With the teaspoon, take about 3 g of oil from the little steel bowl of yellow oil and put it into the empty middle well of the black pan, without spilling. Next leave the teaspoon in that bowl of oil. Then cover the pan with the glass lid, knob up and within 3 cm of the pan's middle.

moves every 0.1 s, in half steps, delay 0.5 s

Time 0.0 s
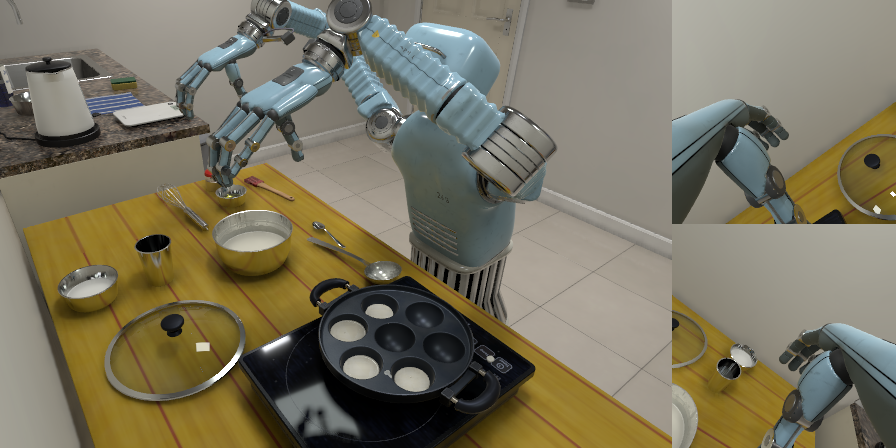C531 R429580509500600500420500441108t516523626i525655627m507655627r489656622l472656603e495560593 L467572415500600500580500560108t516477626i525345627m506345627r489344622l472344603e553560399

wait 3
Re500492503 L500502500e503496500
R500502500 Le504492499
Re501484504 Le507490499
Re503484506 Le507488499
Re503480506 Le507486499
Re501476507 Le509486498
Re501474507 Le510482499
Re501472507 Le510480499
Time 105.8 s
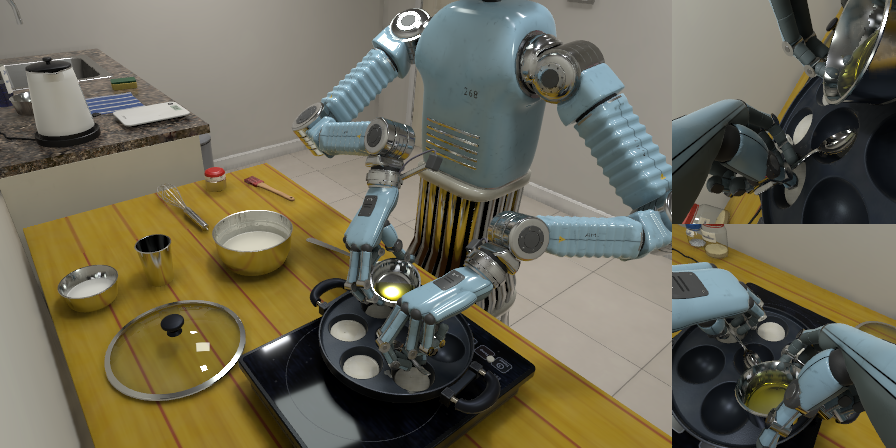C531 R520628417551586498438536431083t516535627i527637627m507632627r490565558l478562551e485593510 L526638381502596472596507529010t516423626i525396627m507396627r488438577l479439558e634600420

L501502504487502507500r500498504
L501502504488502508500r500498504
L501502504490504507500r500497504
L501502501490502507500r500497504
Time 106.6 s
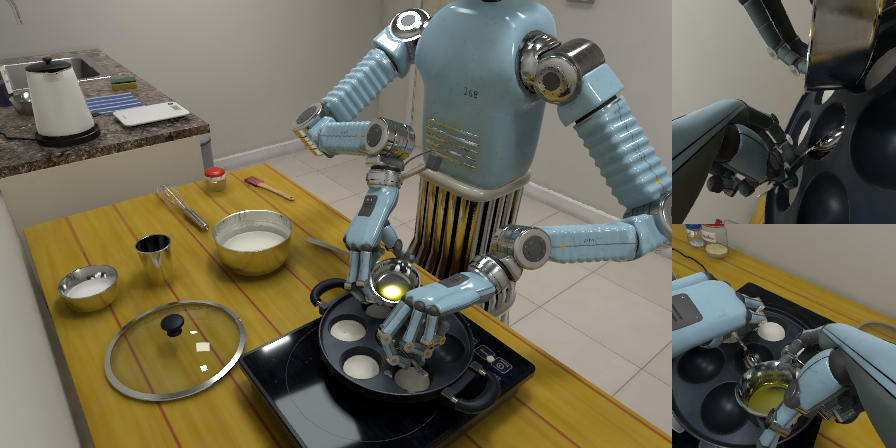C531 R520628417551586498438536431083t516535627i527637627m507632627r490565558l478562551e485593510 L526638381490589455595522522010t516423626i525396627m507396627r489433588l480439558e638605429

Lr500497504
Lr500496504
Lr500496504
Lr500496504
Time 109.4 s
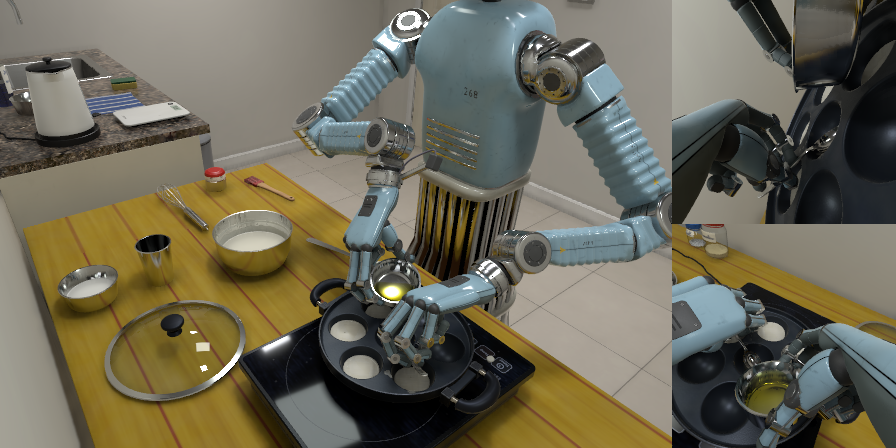C531 R520628417551586498438536431083t516535627i527637627m507632627r490565558l478562551e485593510 L525639381488587453595524520006t516423627i525401624m507401624r489421606l480439558e638606431

Lm500502499r500500501
hold
hold
Lr500499501
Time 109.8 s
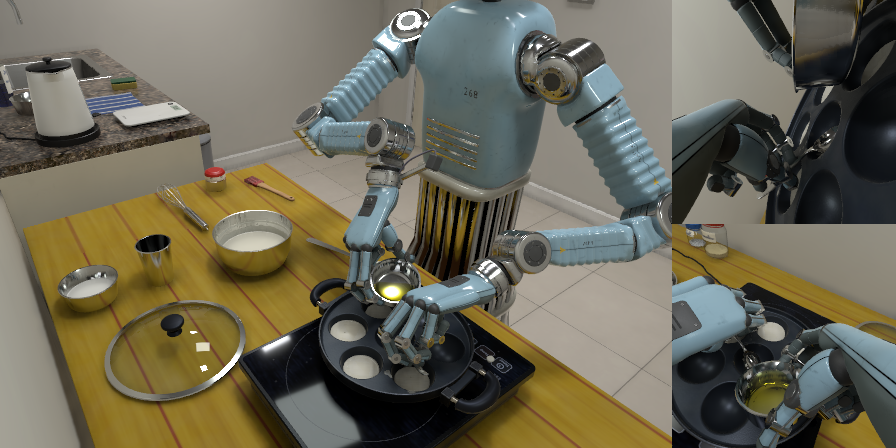C531 R520628417551586498438536431083t516535627i527637627m507632627r490565558l478562551e485593510 L525639381488587453595524520005t516424627i524402623m507402623r489421607l480439558e638606431

hold
hold
hold
hold
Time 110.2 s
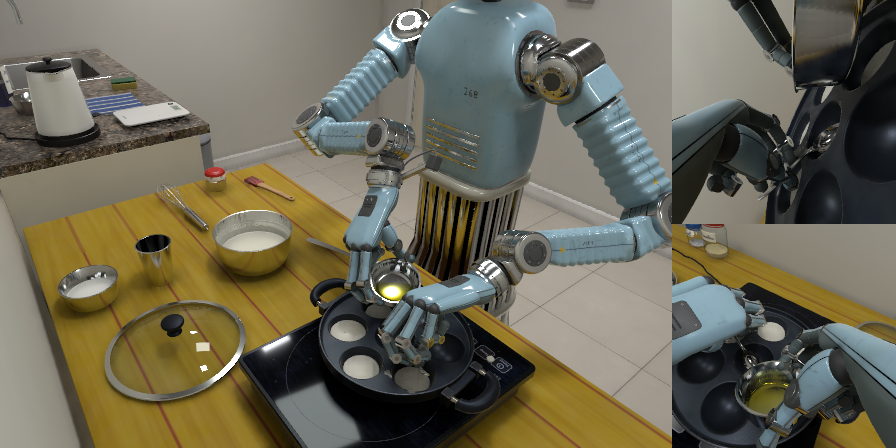C531 R520628417551586498438536431083t516535627i527637627m507632627r490565558l478562551e485593510 L525639381488587453595524520004t516424627i525403623m507403623r489421607l480439558e638606431

hold
hold
hold
Lr500498501
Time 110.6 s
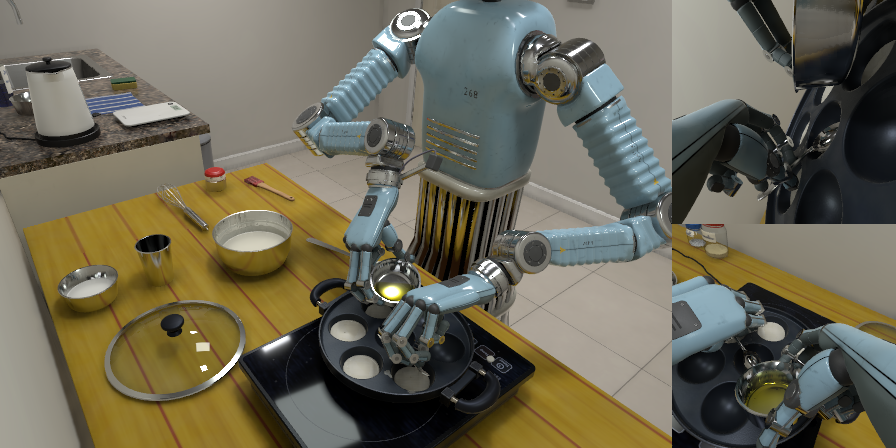C531 R520628417551586498438536431083t516535627i527637627m507632627r490565558l478562551e485593510 L525639381488587453595524520004t516424627i525403623m507403623r489420608l480439558e638606431

hold
hold
Lr500498501
hold
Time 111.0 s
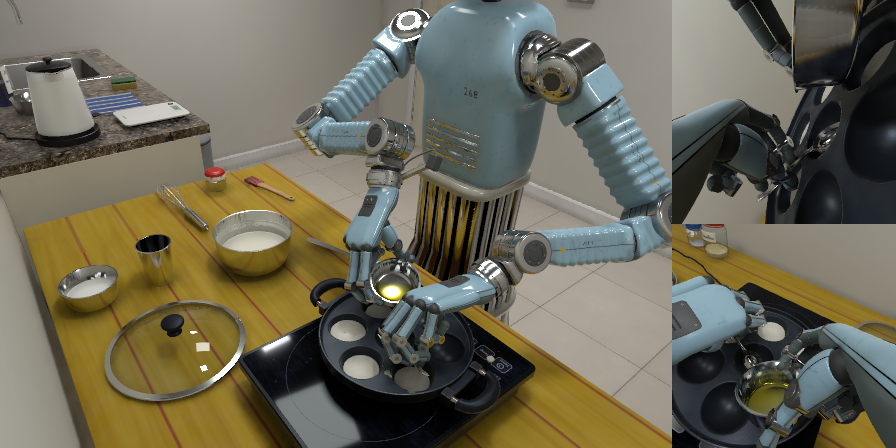C531 R520628417551586498438536431083t516535627i527637627m507632627r490565558l478562551e485593510 L525639381488587453595524520004t516424627i525403623m507403623r489420608l480439558e638606431

Lr500498501
hold
hold
hold
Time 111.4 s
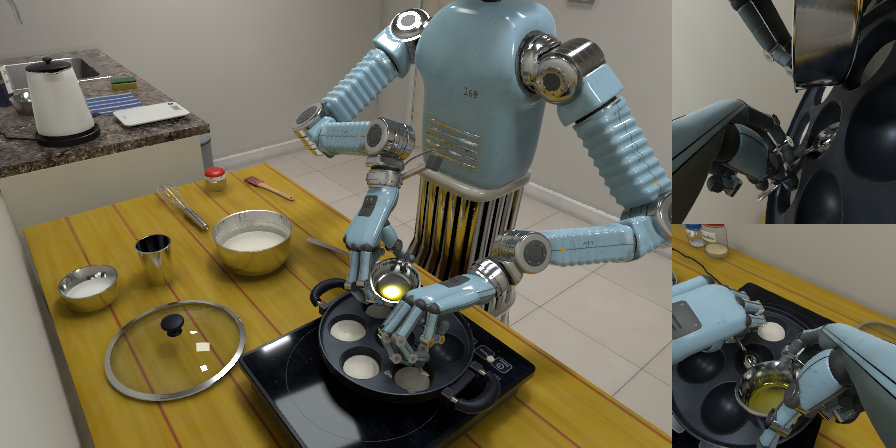C531 R520628417551586498438536431083t516535627i527637627m507632627r490565558l478562551e485593510 L525639381488587453595524520004t516424627i525403623m507403623r489417610l480439558e638606431

hold
hold
hold
hold
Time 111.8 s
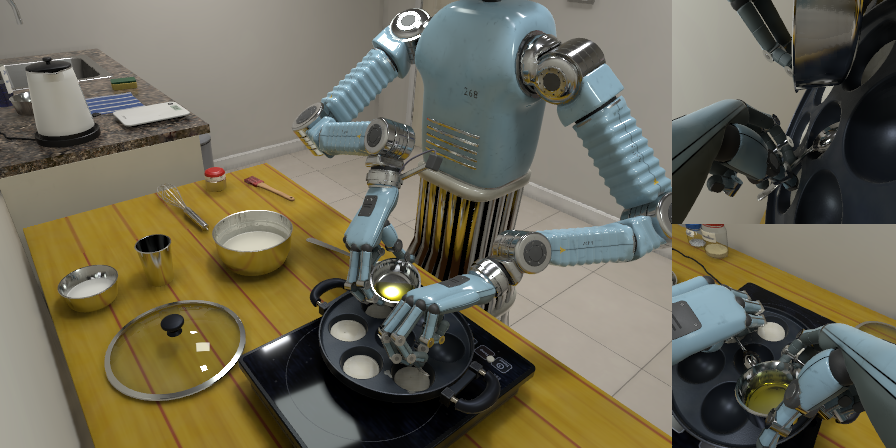C531 R520628417551586498438536431083t516535627i527637627m507632627r490565558l478562551e485593510 L525639381488587453595524520004t516424627i525403623m507403623r489416610l480439558e638606431

hold
hold
hold
hold
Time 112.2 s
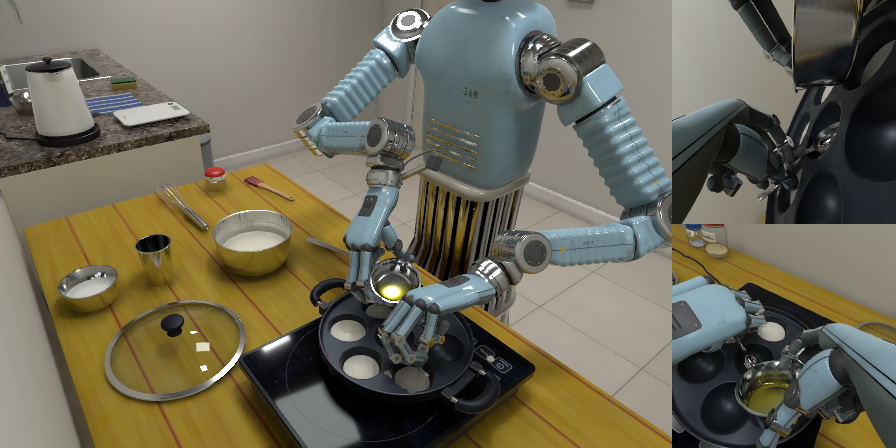C531 R520628417551586498438536431083t516535627i527637627m507632627r490565558l478562551e485593510 L525639381488587453595524520004t516424627i525403623m507403623r489416610l480439558e638606431

hold
hold
Lr500498501
hold
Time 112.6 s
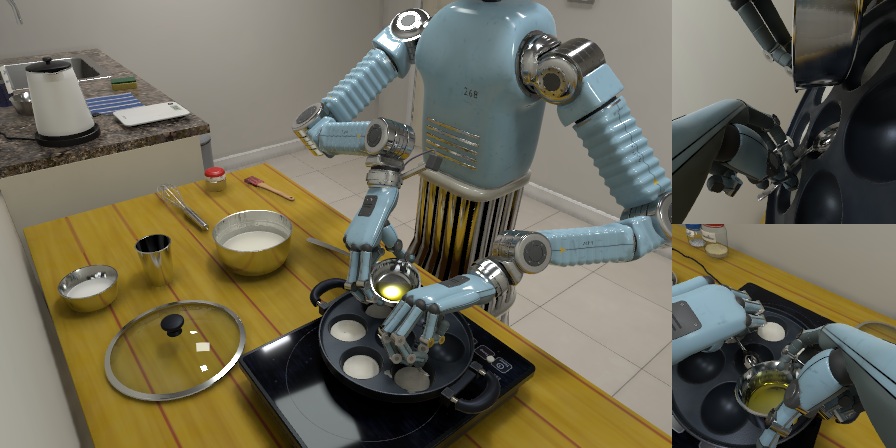C531 R520628417551586498438536431083t516535627i527637627m507632627r490565558l478562551e485593510 L525639381488587453595524520004t516424627i525403623m507403623r489416610l480439558e638606431

hold
Lr500498501
hold
Lr500498501
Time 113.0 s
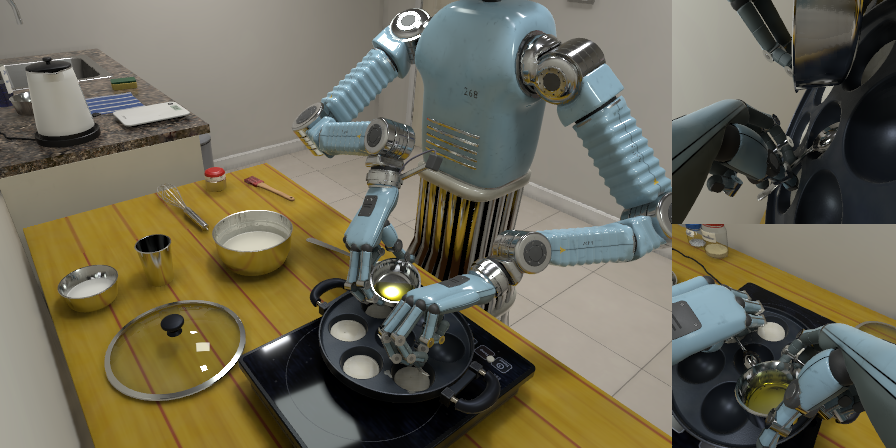C531 R520628417551586498438536431083t516535627i527637627m507632627r490565558l478562551e485593510 L525639381488587453595524520004t516424627i525403623m507403623r489415611l480439558e638606431

hold
hold
hold
L500498500
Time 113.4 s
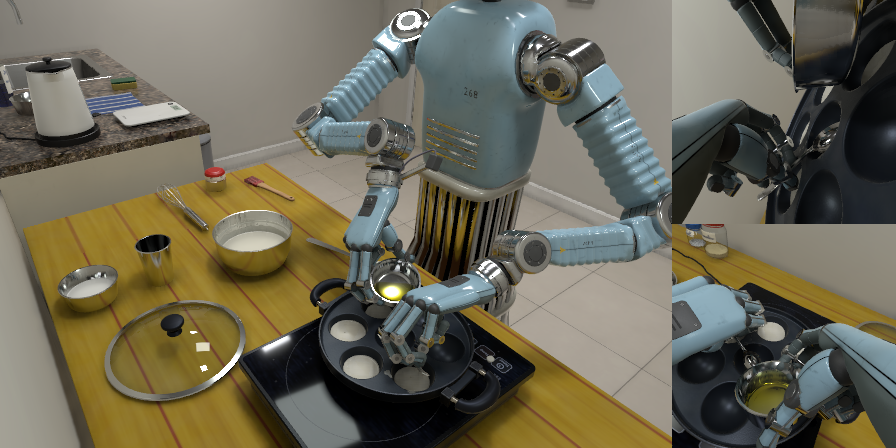C531 R520628417551586498438536431083t516535627i527637627m507632627r490565558l478562551e485593510 L525639381488587453595524520004t516424627i525403623m507403623r489413612l480439558e638606431

L500496500
L500494500
L501492501
L501492501
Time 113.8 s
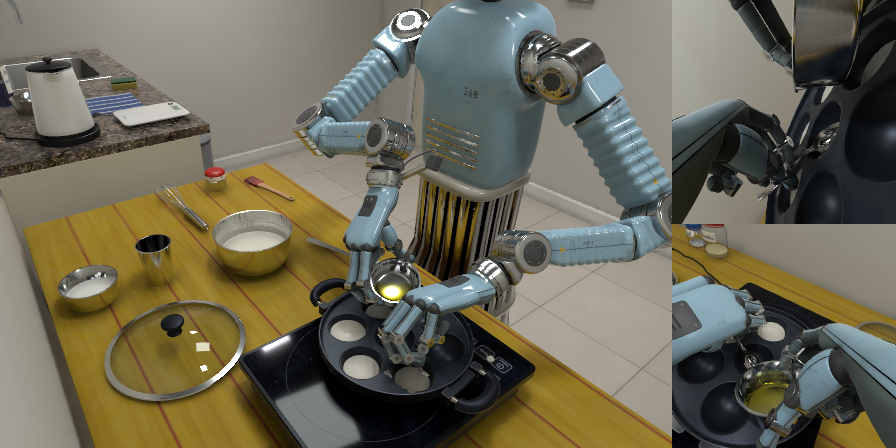C531 R520628417551586498438536431083t516535627i527637627m507632627r490565558l478562551e485593510 L525639381488587453595524520004t516424627i525403623m507403623r489412612l480439558e638606431

L500494500
hold
hold
hold
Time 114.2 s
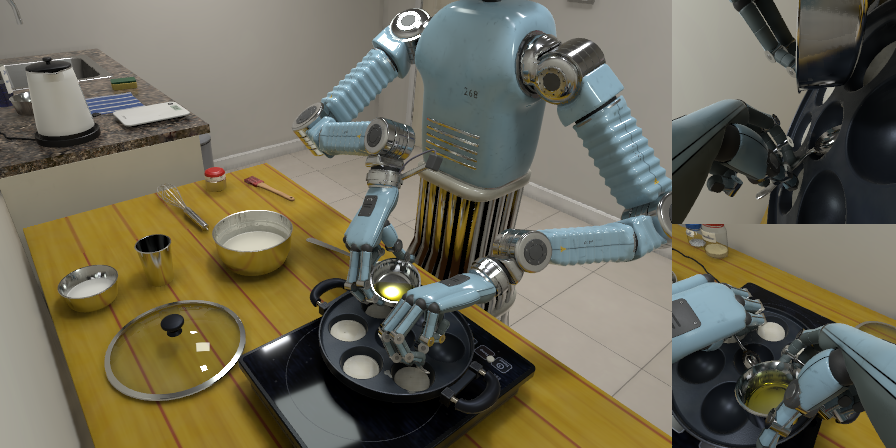C531 R520628417551586498438536431083t516535627i527637627m507632627r490565558l478562551e485593510 L525638381488587453595524520004t516424627i525403623m507403623r489412612l480439558e639606431

hold
hold
hold
hold
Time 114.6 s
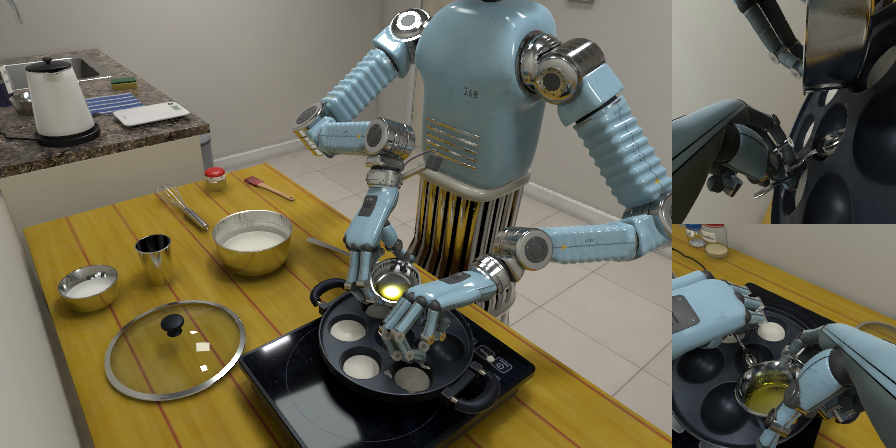C531 R520628417551586498438536431083t516535627i527637627m507632627r490565558l478562551e485593510 L525637381488587453595524520004t516424627i525403623m507403623r489412612l480439558e639606430

L501496501
L501494501
L500492500
L499492501
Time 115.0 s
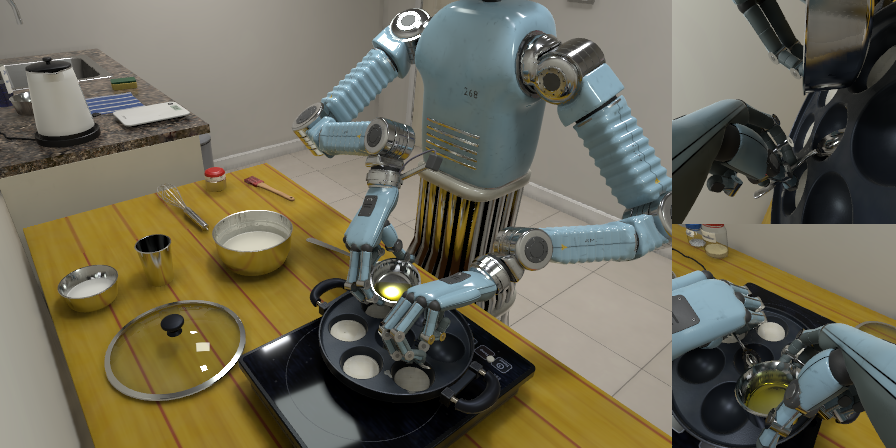C531 R520628417551586498438536431083t516535627i527637627m507632627r490565558l478562551e485593510 L525637381488587453595524520004t516424627i525403623m507403623r489412612l480439558e639606430

L499492501
L500492500
L500492500
L501494501
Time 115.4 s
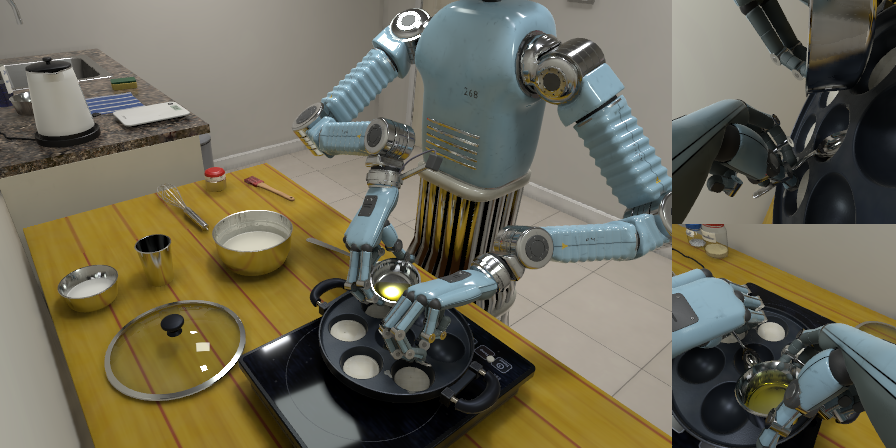C531 R520628417551586498438536431083t516535627i527637627m507632627r490565558l478562551e485593510 L525636381488587453595524520004t516424627i525403623m507403623r489412612l480439558e639605430

L501496501r500498501
hold
hold
Lr500498501
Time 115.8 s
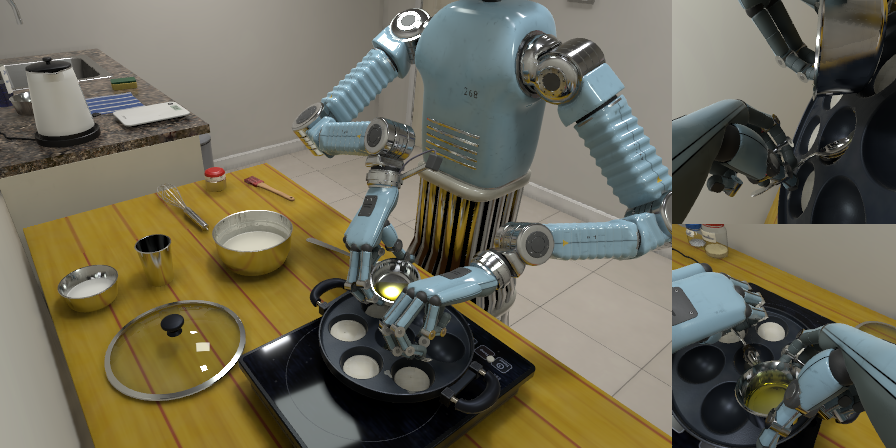C531 R520628417551586498438536431083t516535627i527637627m507632627r490565558l478562551e485593510 L525634381488587453595524520003t516423627i525404623m507403623r489412612l480439558e639605429

hold
hold
L499500501r500499501
L499502501
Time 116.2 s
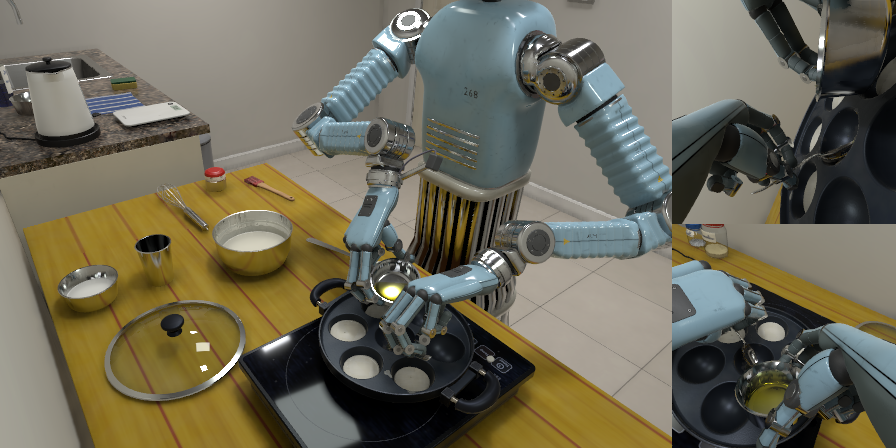C531 R520628417551586498438536431083t516535627i527637627m507632627r490565558l478562551e485593510 L525634381488587453595524520003t516423627i525404623m507403623r489410613l480439558e639604429

L500506500
L500508500r500499501
L501510501
L501510501m500501500
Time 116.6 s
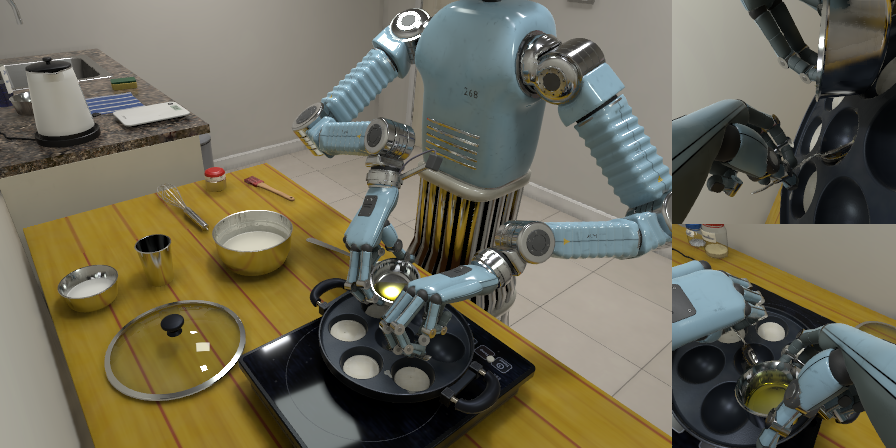C531 R520628417551586498438536431083t516535627i527637627m507632627r490565558l478562551e485593510 L525634381488587453595524520003t516423627i525404623m507403623r489408614l480439558e639604429

L500510500
L500508500r500499501
L500504500i500501500
hold
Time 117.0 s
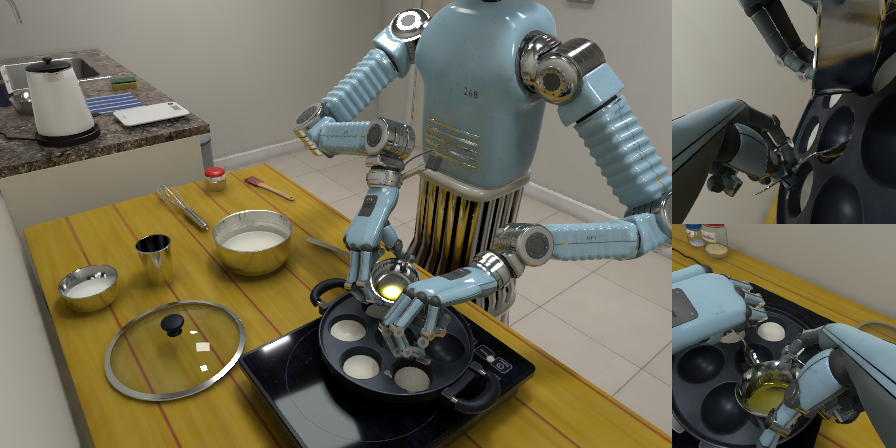C531 R520628417551586498438536431083t516535627i527637627m507632627r490565558l478562551e485593510 L525636381488587453595524520003t516423627i525404623m507404623r489407615l480439558e639605430

Lr500500501
hold
Lr500500501
Lr500499501
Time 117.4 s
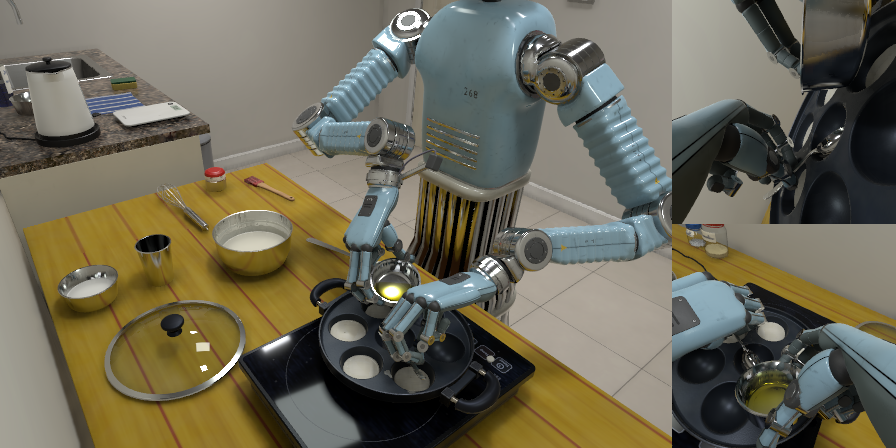C531 R520628417551586498438536431083t516535627i527637627m507632627r490565558l478562551e485593510 L525637381488587453595524520002t516423626i525404623m507404623r489407616l480439558e639606431

Lt500505501i501491505m500491505r501530460l500500505
Lt500506501
Lt500504500r502519468
Lt500502500r501503491
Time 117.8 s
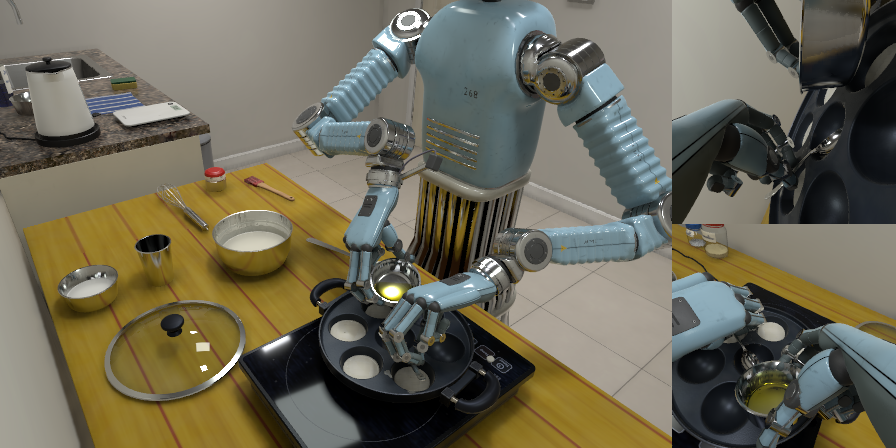C531 R520628417551586498438536431083t516535627i527637627m507632627r490565558l478562551e485593510 L525637381488587453595524520002t516423626i525404623m507404623r489406617l480439558e639606431

Lr501501497
Lr500501497
Lt500500499r500501497
Lt500500499r500501497
